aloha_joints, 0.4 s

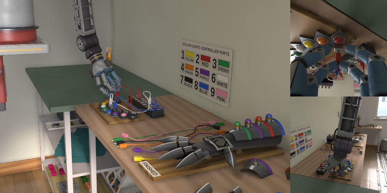R joints -50 72 95 -58 41 70, 568 288 60, 31 -49 -81, 84 55 -1, 26, tips 18 -21 147, 18 21 147, -18 8 144, -18 -9 144. Torso joints 599. Base. Camera 81 -1144 451, 39 88 -26, 92 -40 1
[-0.869, 1.256, 1.663, -1.011, 0.714, 1.227, 0.21, 0.018, -0.021, 0.147, 0.018, 0.021, 0.147, -0.018, 0.008, 0.144, -0.018, -0.009, 0.144, 0.599, 0.000, 0.000, 0.000]

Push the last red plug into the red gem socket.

[-0.868, 1.272, 1.653, -1.020, 0.710, 1.236, 0.21, 0.018, -0.021, 0.147, 0.018, 0.021, 0.147, -0.018, -0.005, 0.137, -0.019, 0.001, 0.140, 0.599, 0.000, 0.000, 0.000]
